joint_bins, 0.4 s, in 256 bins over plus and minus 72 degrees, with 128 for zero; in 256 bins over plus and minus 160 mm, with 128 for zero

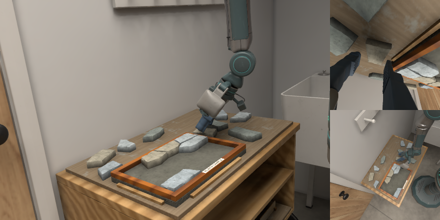R joints 3 59 124 -24 -37 5, 551 33 55, 52 22 -83, -28 96 7, 60. Torso joints 377. Base. Camera 2 836 397, 63 -72 -27, -77 -64 -9

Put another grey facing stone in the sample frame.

128 131 124 127 129 129 56 128 128 128 128
